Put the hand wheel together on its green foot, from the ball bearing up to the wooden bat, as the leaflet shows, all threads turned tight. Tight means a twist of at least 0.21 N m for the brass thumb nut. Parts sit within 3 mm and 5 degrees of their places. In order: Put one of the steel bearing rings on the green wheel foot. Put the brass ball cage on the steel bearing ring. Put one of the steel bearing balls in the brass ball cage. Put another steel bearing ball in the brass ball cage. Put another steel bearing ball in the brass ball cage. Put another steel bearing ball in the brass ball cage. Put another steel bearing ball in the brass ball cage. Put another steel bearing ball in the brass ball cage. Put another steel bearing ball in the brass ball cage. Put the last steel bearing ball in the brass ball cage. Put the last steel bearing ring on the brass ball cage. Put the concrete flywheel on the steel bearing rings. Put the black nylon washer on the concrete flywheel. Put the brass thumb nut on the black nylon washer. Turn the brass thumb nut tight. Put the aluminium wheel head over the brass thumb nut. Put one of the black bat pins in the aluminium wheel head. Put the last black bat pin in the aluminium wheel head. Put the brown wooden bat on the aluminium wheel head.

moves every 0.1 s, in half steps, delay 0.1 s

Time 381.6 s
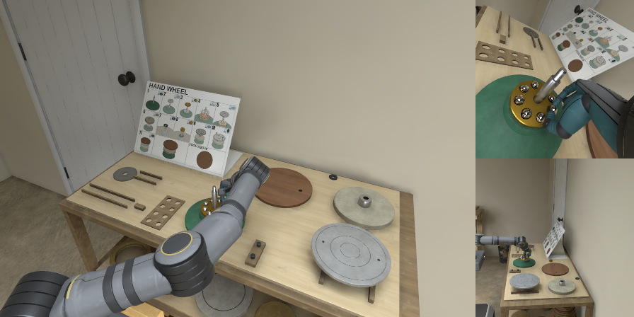C533 R493660421484598493464500593006t515526590i515550592m505538552e480612330

Rt500497500i500502500
Rt499495500i499505500
Rt499495500i499507500m500499504
Rt500498500m500500505
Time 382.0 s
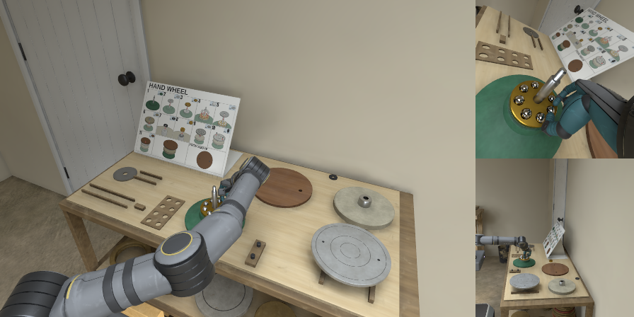C533 R493660421484598493464500593011t514522590i515553592m505538552e480612330

Rm500500506
Rm500500505
R500486500m500499504
R499470502m500499503
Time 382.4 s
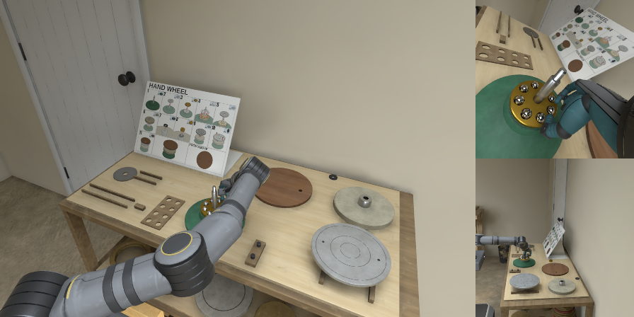C533 R493660421484598493464500593015t514520590i514559592m505537559e480612330

R491460526501504502500
R477464555500508506500m500500501
R458476584499512511500
R441490597498516513500
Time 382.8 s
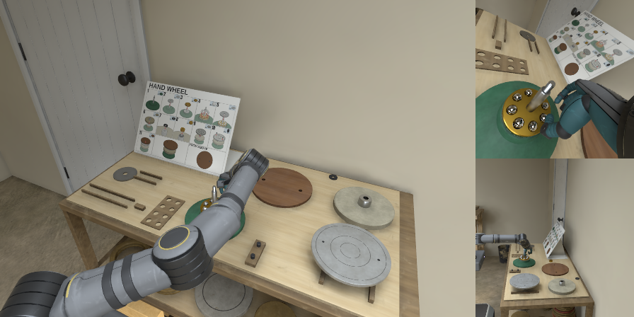C533 R491655425482598494466500594015t514520590i514559592m505536562e478611333

R419498591498518515500
R402502577500518515500
R389502562500518515500
R383504556500518515500e482478518
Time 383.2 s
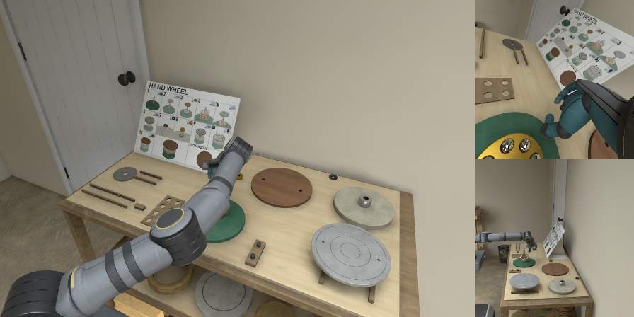C533 R478654441473596495475499597015t514520590i514559592m505536562e474611344

R380506551500518515500
R379506549500516515500
R381506548500516515500
R381508548498516515500
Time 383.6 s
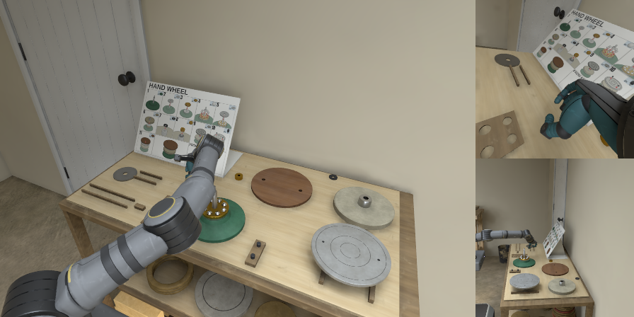C533 R457654450465593498486497599015t514520590i514559592m505536562e471607348

R381508550498518515500
R381508548498518513500
R381508550500518513500
R381508548500518515500
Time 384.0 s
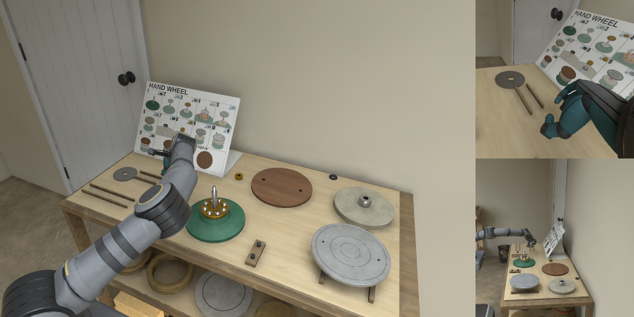C533 R436656459456590500497498600015t514520590i514559592m505536562e465605356

R381508548500518515500
R381506548500516515500
R389506546500516513500e443510548
R399508539499512511500e470548545
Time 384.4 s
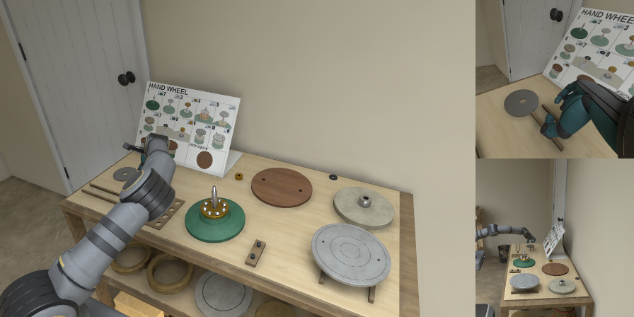C533 R414657468449586505507499600015t514520590i514559592m505536562e455603365

R419506530501510510500e496580535
R440504522500508508500e511616528
R471500515502508506500e511600517
R495498510e507564508
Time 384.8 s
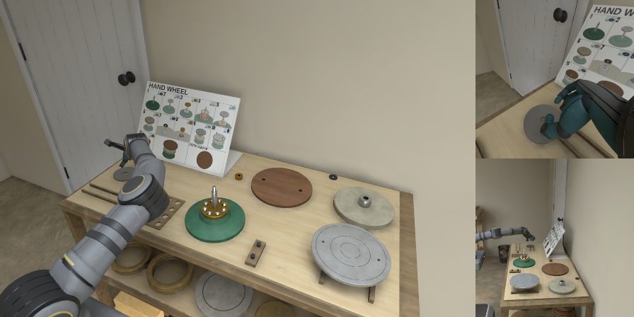C533 R398659474444582507513500599015t514520590i514559592m505536562e452615372

R506498505502504499500
hold
hold
hold
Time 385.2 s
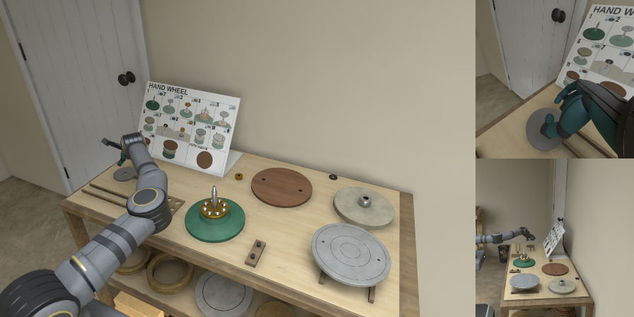C533 R397659476443582509516500599015t514520590i514559592m505536562e452623373

hold
R501506498t499496500i499504499
R501516498t498490501i499510500
R502524499t499486505i499515505
R500526500501500502500t499485510i499517512
